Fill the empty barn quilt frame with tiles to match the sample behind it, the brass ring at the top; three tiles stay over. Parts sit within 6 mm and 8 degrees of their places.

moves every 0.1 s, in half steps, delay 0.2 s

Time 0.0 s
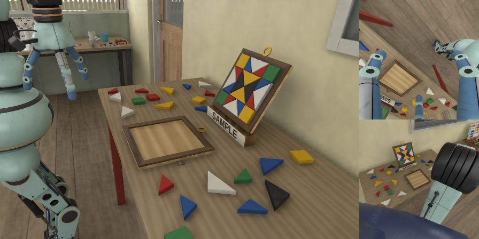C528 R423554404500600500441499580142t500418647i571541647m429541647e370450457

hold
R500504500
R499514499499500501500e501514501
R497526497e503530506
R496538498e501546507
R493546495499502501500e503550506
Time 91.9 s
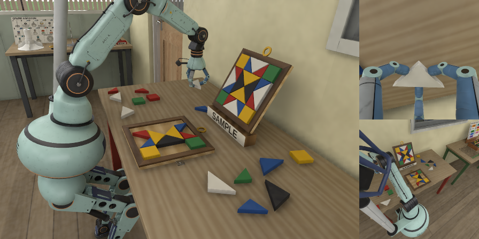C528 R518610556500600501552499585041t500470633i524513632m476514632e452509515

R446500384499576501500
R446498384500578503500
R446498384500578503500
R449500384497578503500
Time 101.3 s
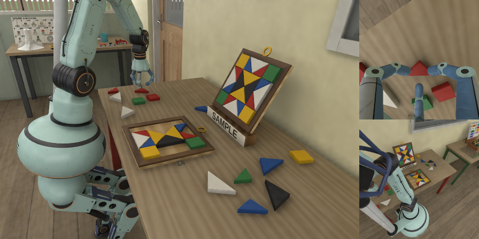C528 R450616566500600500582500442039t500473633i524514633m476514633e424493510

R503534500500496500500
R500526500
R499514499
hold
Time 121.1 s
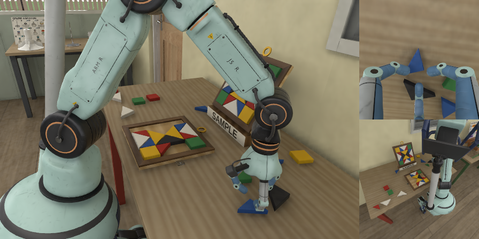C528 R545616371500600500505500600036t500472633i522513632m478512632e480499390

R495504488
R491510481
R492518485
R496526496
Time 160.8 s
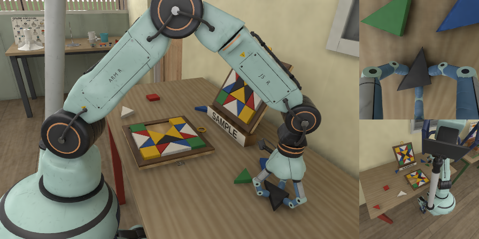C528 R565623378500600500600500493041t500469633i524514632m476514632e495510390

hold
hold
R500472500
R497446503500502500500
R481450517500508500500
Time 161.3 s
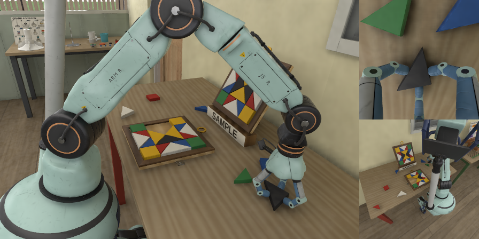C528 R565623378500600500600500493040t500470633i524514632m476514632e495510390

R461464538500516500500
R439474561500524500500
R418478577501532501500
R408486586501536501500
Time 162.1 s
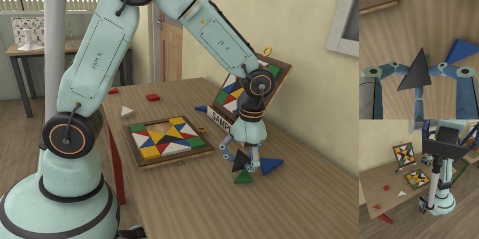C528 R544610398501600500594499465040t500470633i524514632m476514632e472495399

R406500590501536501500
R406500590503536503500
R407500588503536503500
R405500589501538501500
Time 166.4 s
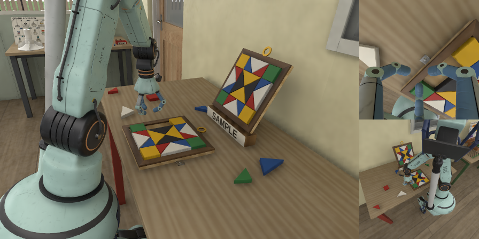C528 R467611480501600499554499416038t500473633i523514633m477514632e454492416

R431502611501476501500
R431502611503478503500
R431502611504478502500
R429502613503478500500
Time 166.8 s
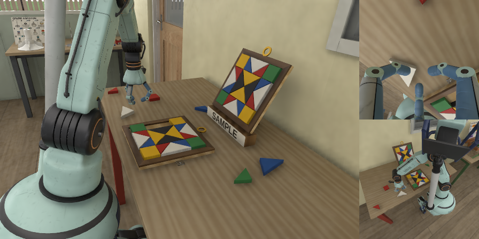C528 R450610507501600499569499428038t500472633i523514633m477514633e451499434

R429502613501476501500
R431504611501476501500
R432504610503478500500
R432508610503478500500
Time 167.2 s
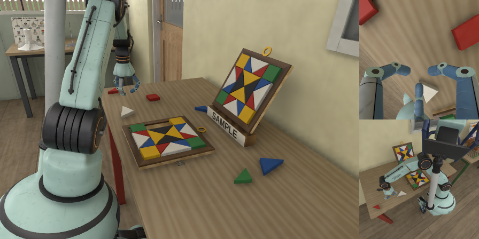C528 R437610528500600499579499439038t500472633i523514633m477514633e444509452

R434516612501478501500
R442524596501480501500
R455530573503484500500
R474522545503490500500
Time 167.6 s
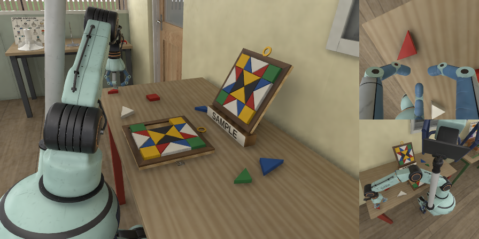C528 R420612555500600499589499455038t500472633i523514633m477514633e434529470

R489512521
hold
hold
hold
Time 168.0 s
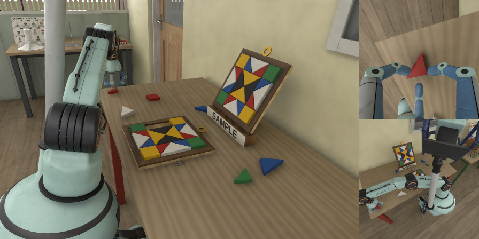C528 R415616563500600500592500460038t500472633i523514633m477514633e428545478

R503514500
R503528500500502500500
R503532500
R501524499
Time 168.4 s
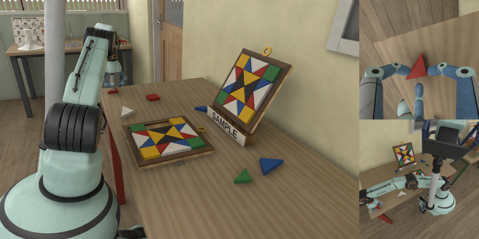C528 R415618563500600500592500460038t500472633i523514633m477514633e428545478

R500514500
hold
hold
hold
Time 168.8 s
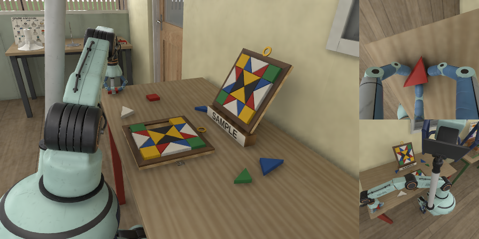C528 R415623563500600500591500460038t500472633i523514633m477514633e428546478

Rt500505500i496497500m504497500
hold
Ri496497500m504497500
Rt500503500i496498500m504498500
Rt500499499i498499499m502499499
Rt500502498i496498497m504498497
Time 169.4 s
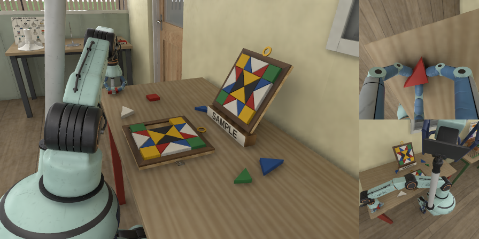C528 R415623563500600500591500460030t500477633i520511633m480511633e428546478

Rt500504496i493496495m507496495
Rt500506497i493496496m507496496
hold
Rt500504498
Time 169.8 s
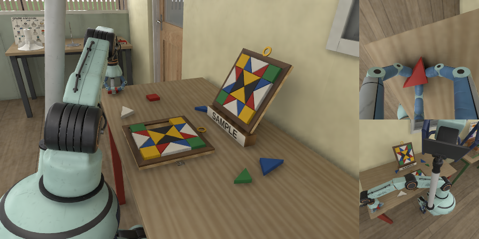C528 R415623563500600500591500460028t500477632i519511632m482511632e428546478

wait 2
R500472500
R503448497
R515450481
R530464459
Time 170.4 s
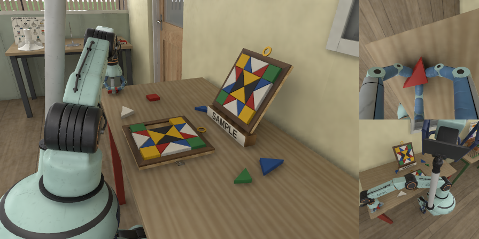C528 R415621563500600500591500460027t500477632i519511632m482511632e428546478

R550470433
R565476414500500500500
R570486404
R573494402
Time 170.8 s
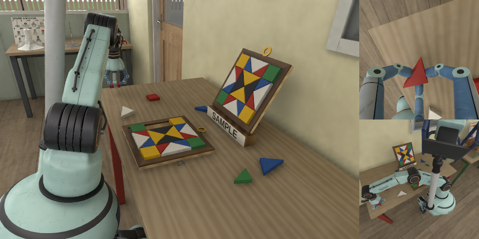C528 R422612554500600500591500459027t500477632i519511632m482511632e434530470

R571498403i494495496m506495496
R573500402
R571500403
R573500402
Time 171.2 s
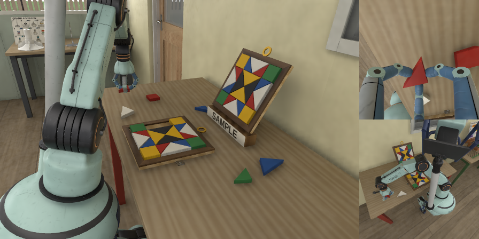C528 R438610533500600501591500460027t500477632i519511632m482510632e444512454

R573500404
R574500403
R573500404
R571500403499498499500
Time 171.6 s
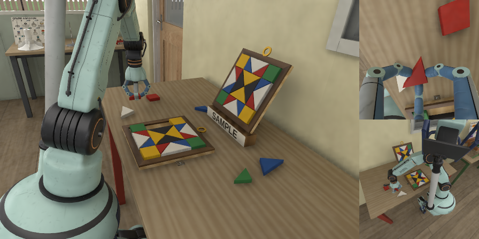C528 R454610512500600501591501460027t500477632i519510632m482510632e452501438

R573500404
R574500403
R573506404
R570510407
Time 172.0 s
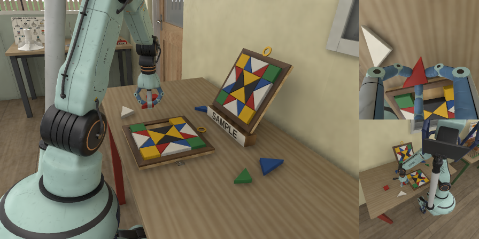C528 R470611490500600502592501460027t500477632i519510632m482510632e456495423

R556514425
R541516447
R522510474
hold
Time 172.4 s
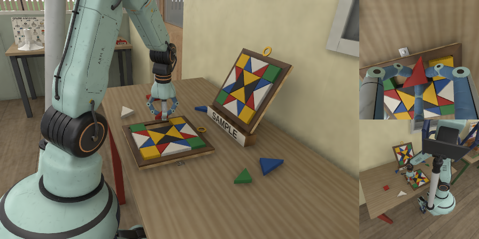C528 R484613471500600501592501460027t500477632i519510632m482510632e457492412

hold
Ri495494496m505495496
hold
R501504501
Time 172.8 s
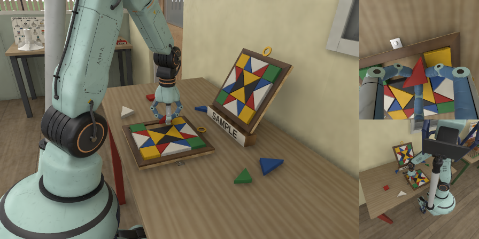C528 R487614467500600501592500460027t500477632i519510632m482510632e457492411

R504510502500498500500
R504514502
R501514501
R504508499
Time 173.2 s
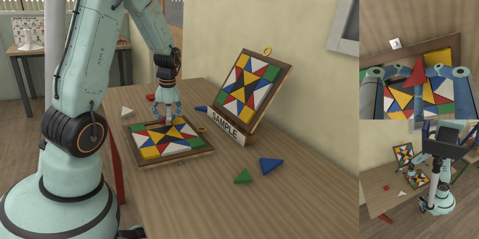C528 R487615468500600501592500461027t500476632i519510632m482510631e458492412

R507504496
R507500496
hold
R500500500
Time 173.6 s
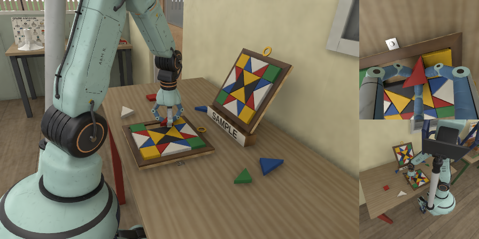C528 R488617467500600501592500461027t500476632i519509631m482510631e459493414

hold
Ri496496498m503496498
Rt500501499i499499499m501499499
Rt500499500i501500500m499501500
Rt500497500i503502500m497502500
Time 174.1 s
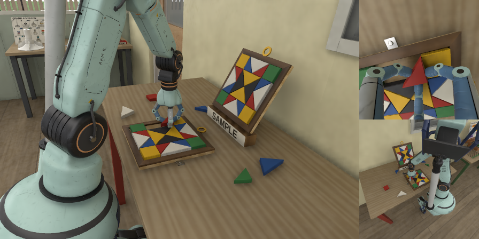C528 R489617467500600501592500461027t500476632i519510632m482509631e459493414

Rt500496500i503502500m497502500
hold
Rt500499500
Ri501501500m498501500
